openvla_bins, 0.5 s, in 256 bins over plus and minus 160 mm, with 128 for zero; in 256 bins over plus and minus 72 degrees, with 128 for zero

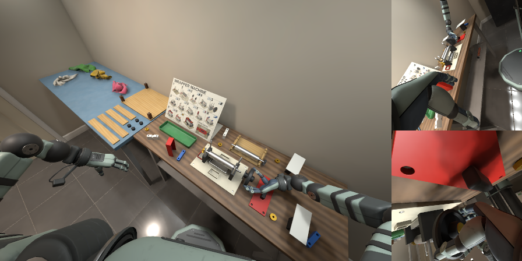R 267 235 646, -79 -45 40, -52 85 -7, 81, tips 12 -11 103, 18 86 105, 3 87 105, -11 85 102. L -343 171 549, 0 66 75, -97 19 -16, 81, tips 13 9 104, 20 -88 105, 5 -89 105, -8 -34 55. Base. Camera 711, 0 -66 -75

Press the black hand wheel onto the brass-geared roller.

120 125 130 129 127 130 222 127 127 128 128 128 128 128 128 128 128 127 128 128 128 128 128 128 128 255 128 128 128 128 128 128 128 128 128 128 128 128 128 128 128
